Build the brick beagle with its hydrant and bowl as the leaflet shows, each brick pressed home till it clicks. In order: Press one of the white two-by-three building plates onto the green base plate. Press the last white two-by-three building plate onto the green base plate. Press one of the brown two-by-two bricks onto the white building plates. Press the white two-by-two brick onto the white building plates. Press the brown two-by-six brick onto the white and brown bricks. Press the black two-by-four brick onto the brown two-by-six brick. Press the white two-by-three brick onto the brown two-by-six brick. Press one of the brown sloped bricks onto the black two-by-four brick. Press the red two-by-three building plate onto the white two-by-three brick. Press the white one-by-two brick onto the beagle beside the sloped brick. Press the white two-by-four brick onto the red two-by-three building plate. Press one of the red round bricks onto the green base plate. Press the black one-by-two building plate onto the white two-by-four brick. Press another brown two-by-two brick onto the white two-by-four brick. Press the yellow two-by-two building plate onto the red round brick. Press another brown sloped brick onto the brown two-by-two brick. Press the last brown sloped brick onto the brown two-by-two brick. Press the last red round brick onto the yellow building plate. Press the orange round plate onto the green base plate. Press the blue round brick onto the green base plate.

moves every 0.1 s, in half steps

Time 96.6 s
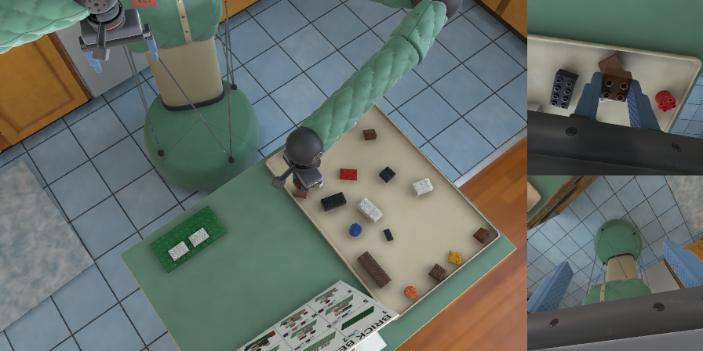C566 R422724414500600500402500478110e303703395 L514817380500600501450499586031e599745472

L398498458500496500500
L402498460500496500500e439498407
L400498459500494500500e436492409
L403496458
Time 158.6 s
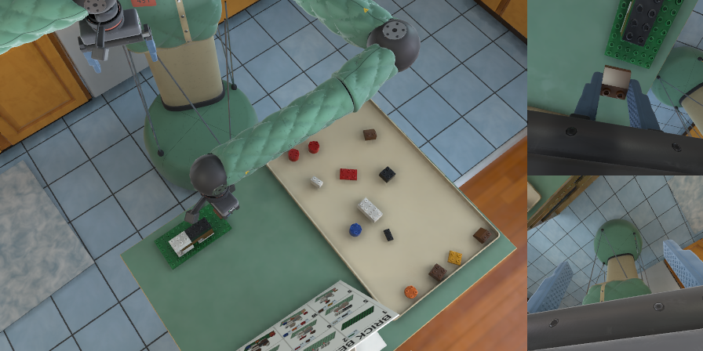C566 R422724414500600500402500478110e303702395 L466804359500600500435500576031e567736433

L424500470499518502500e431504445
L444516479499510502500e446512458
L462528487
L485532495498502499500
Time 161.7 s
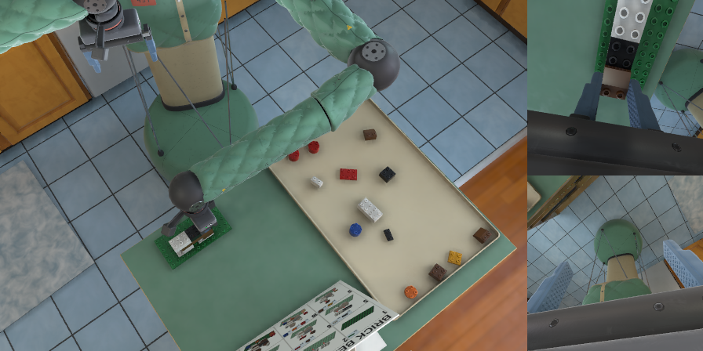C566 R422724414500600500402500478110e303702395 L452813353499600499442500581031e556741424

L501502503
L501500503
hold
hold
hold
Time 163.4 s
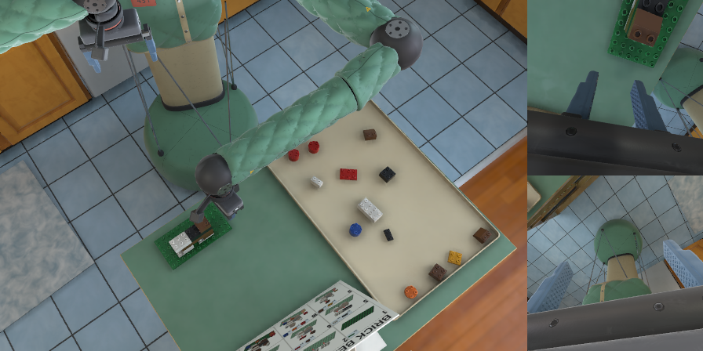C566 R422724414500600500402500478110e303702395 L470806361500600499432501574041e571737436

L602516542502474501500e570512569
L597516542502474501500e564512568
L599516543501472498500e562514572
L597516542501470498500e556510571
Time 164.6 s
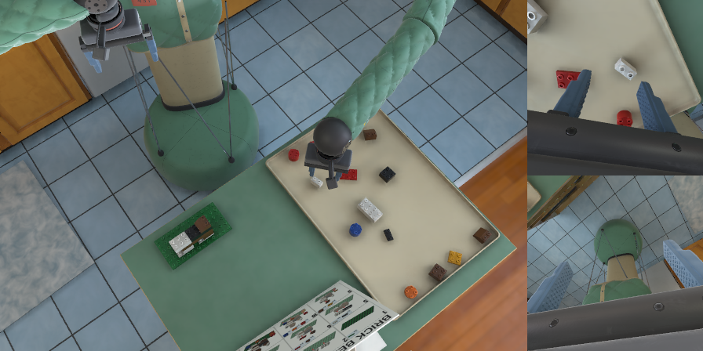C566 R422724414500600500402500478110e303703395 L536816388500600500402500520057e607744491

L581520534500480500500
L568526529500488500500
L552528521
L526526512501498498500
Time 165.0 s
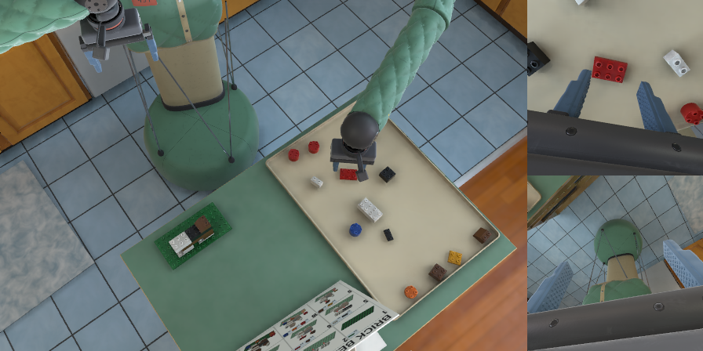C566 R422724414500600500402500478110e303703395 L551822394500600500401500510057e610747504

L508524506e500500496
L497516501
hold
hold
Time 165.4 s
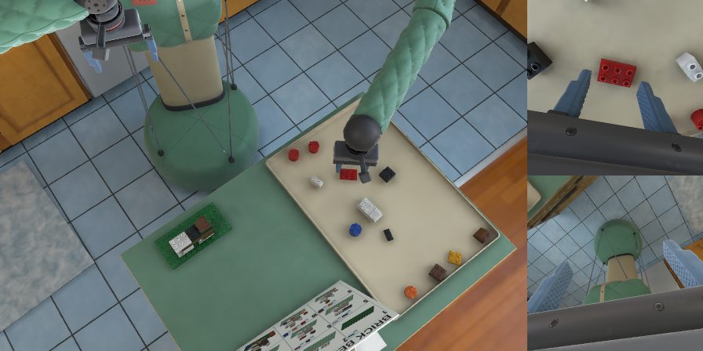C566 R422724414500600500402500478110e302702395 L552825394500600500400500509057e610747504

L498498504
hold
hold
L496500500
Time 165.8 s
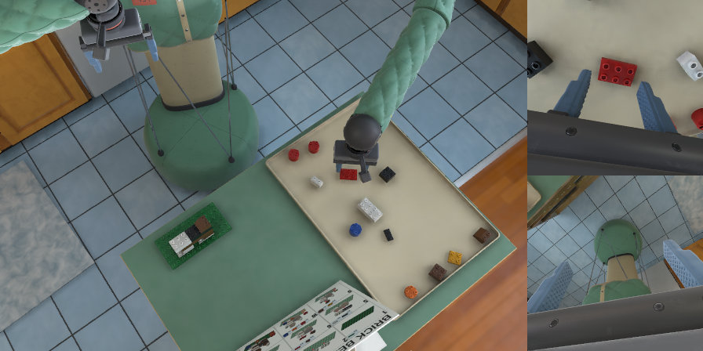C566 R422724414500600500402500478110e303702395 L552825394500600500400500509057e611748504

L494500499
hold
hold
hold
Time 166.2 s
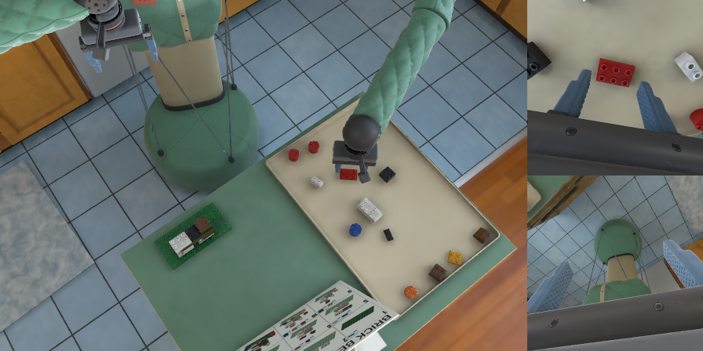C566 R422724414500600500402500478110e302702395 L552825394500600500400500510057e610748504

L497516501
L497532501
L499530502
L499520502
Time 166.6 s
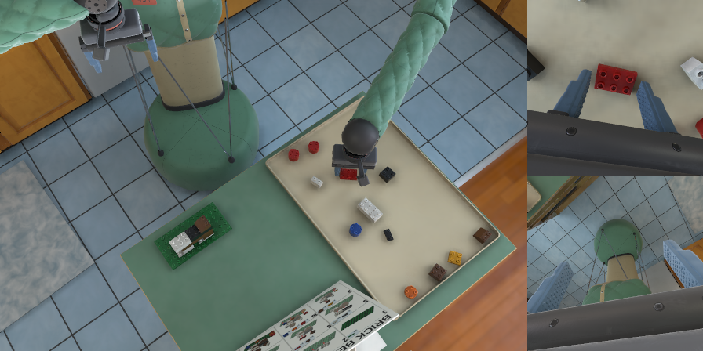C566 R422724414500600500402500478110e302702395 L552830394500600500400500510057e610749503

hold
L497502503
hold
hold
L497500501500500500460
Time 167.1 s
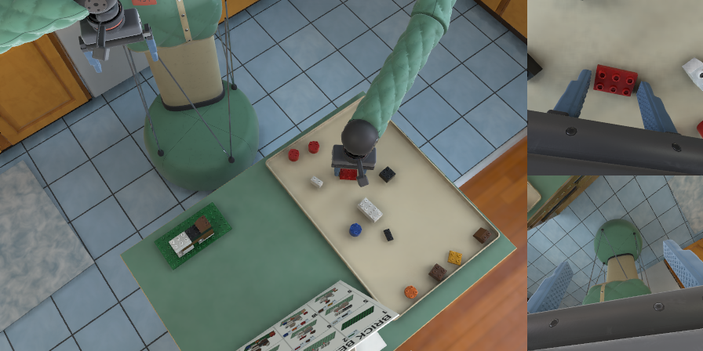C566 R422724414500600500402500478110e302702395 L552831394500600500400500510057e610750503

L497500501500500500460
L499500502500500500460
L499500502500500500460
L497496501
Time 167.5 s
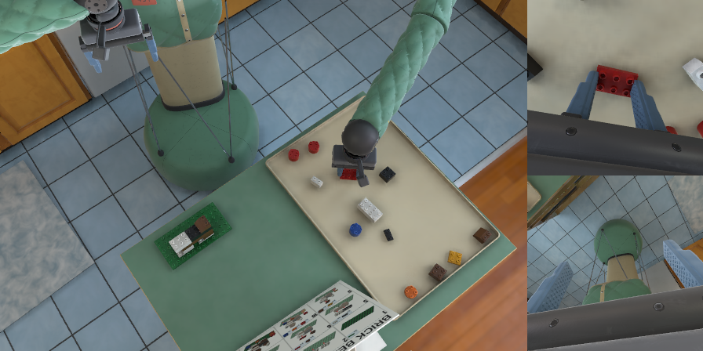C566 R422724414500600500402500478110e302702395 L552831394500600500400500510041e610750503

L496478500
L492458499
L471446491498496499500e492480474
L447446481500492500500e486476452
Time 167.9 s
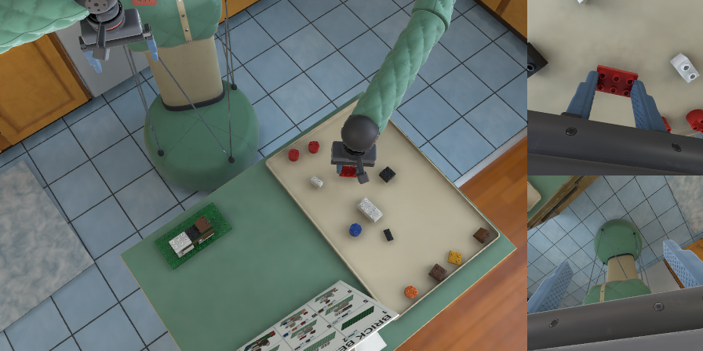C566 R422724414500600499402500478110e302703395 L549823393500600500400500508041e610747502

L426454469500490500500e477478428
L410466462500486500500
L400480459500484500500
L402482460500484500500
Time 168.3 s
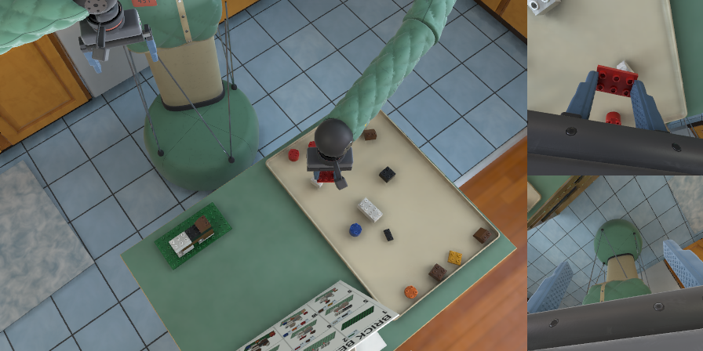C566 R422724414500600500402500478110e303703395 L531815385500600500400500498041e605743486

L402484460500482500500e456486403
L398484458500480500500e453486404
L398484458499480502500e448488406
L400486459499480502500e444490409
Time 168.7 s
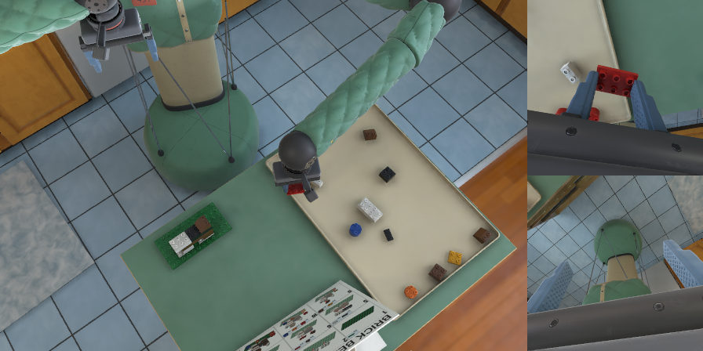C566 R422724414500600500402500478110e303702395 L510812375500600500401500484041e596740467

L402486460498480499500e441490412
L402484460498482499500e435490411
L400484459500480500500e430494411
L400484459500480500500e430492418
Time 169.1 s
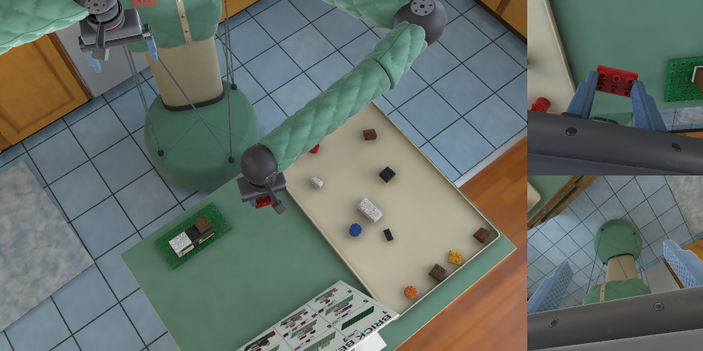C566 R422724414500600500402500478110e303702395 L489809366500600500405500469041e583737449

L402486460499482502500e429492424
L400486459497482501500
L402484460498480499500
L402486460500482500500
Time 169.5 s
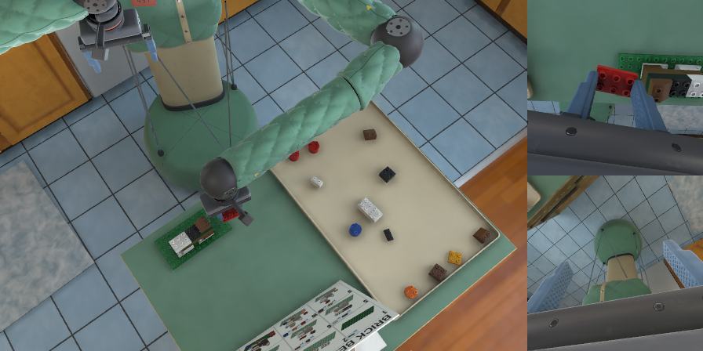C566 R422724414500600500402500478110e303702395 L468806357500600500410500456041e567735433

L403486458500482500500e415492435
L402490460498482499500e410492437
L409496463497486501500e414502443
L416504467499488502500e421510451
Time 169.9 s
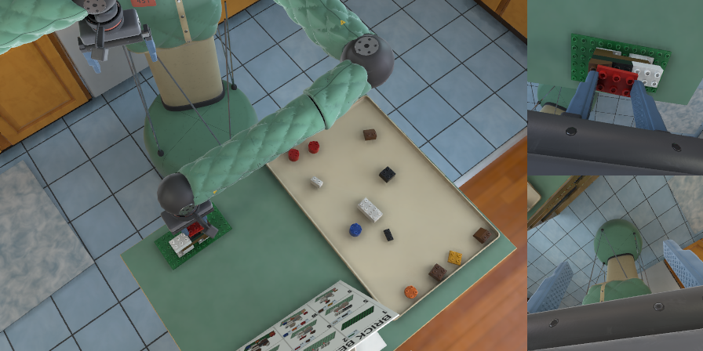C566 R422724414500600500402500478110e303702395 L447803347500600500416501445041e549734420

L439520475499492502500
L459534484
L483536494
L497528501
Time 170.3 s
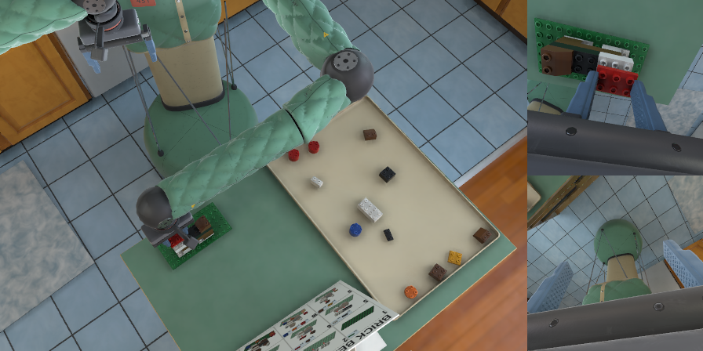C566 R422724414500600500402500478110e303702395 L437809343500600500418500442041e540737414

L503518503
L501510503
hold
L501502503
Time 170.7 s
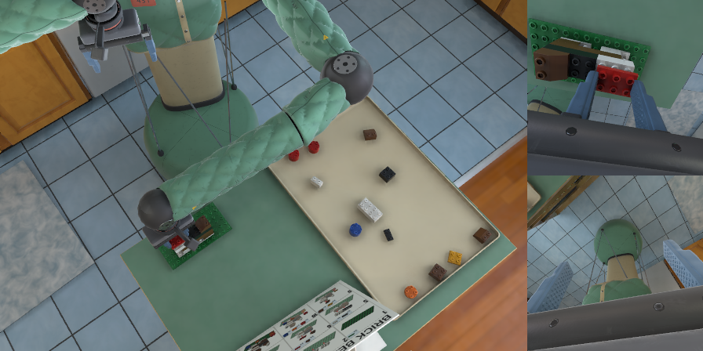C566 R422724414500600500402500478110e303702395 L437812343500600500418500442041e540739414

hold
hold
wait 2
L503500503
L505502502
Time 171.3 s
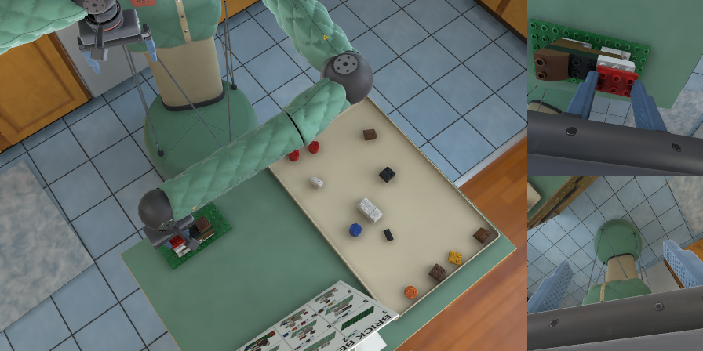C566 R422724414500600500402500478110e303702395 L437812343500600500418500442041e540739414

hold
L503500503
hold
hold
L502502501501498498500
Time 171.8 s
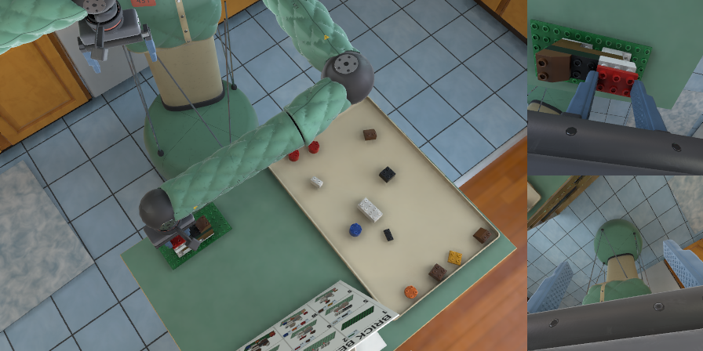C566 R422724414500600500402500478110e303702395 L438812343500600500418500442041e541739414

L502504501503498497500
L502504501
L501506503503500499500
hold
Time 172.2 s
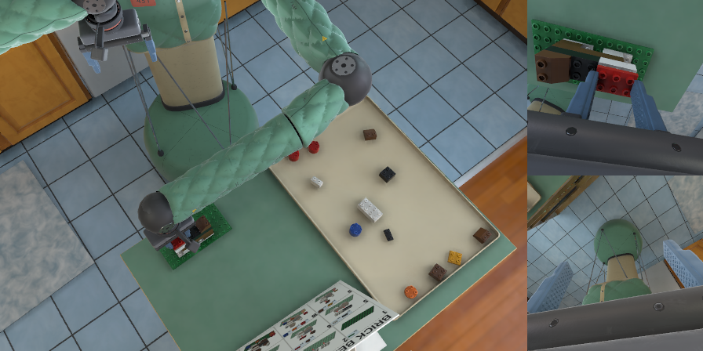C566 R422724414500600500402500478110e303702395 L438813343501600503419503442041e540739414

L501504503
L501504503
L501506503
hold
hold
